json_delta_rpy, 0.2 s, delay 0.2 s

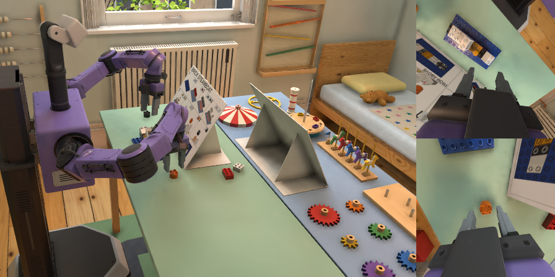R 409 -202 48, 0 0 -100, 99 15 0, 49. L 393 86 142, -13 -8 -99, -51 86 -1, 50. Base. Camera 6 -1394 889, 35 79 -50, 93 -37 6

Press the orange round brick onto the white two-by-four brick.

{"left": {"position": {"x": 5.3, "y": 26.7, "z": 0.0}, "rotation": {"roll": 0.5, "pitch": -0.9, "yaw": 8.0}}}
